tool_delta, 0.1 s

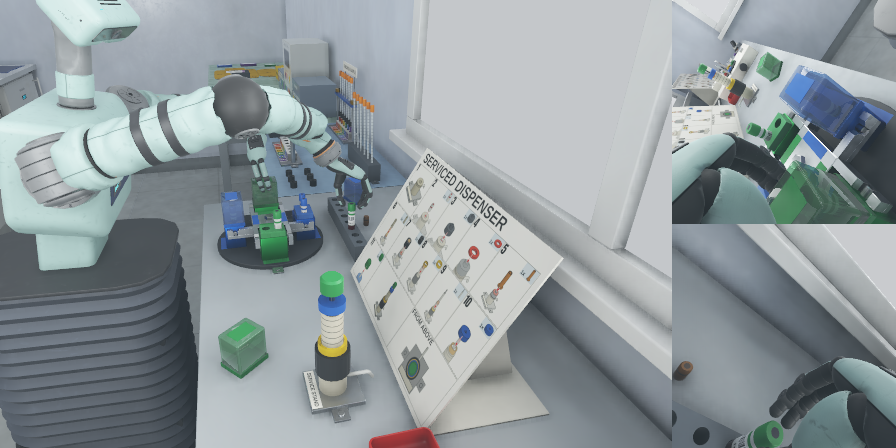R 34 440 978, 0 100 0, 100 0 -8, 26, tips 12 20 104, 18 58 106, 3 59 105. L -178 425 1060, 17 98 4, -23 0 97, 42, tips 12 -11 104, 18 -65 105, 3 -66 105. Base. Camera 544, 0 45 89, 100 1 0

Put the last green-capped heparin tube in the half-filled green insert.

R500500506500500500482t500511500i499494500m500489500 L500500498500500500502t500501500i500498500m500498500 B500500500
